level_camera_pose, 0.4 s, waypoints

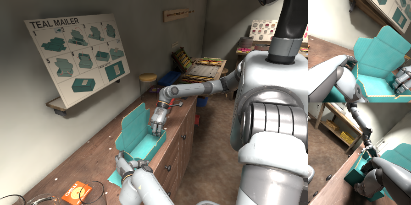R 5 594 709, -11 98 -14, -43 -18 -89, 7, tips 17 34 123, 24 58 124, 6 58 123, -14 43 55. L -108 586 540, 37 41 83, 91 2 -42, 96, tips 15 14 120, 30 -113 119, 6 -112 122, -18 -111 118. Base. Camera 626, -2 49 87, 100 4 0
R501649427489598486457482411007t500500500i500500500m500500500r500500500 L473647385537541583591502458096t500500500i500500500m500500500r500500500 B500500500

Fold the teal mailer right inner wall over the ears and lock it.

R502651427493599484457483412000t501507498i500498499m500499500r500499503 L473647385537542583591503458095t498484503i499512504m501506501r501500500
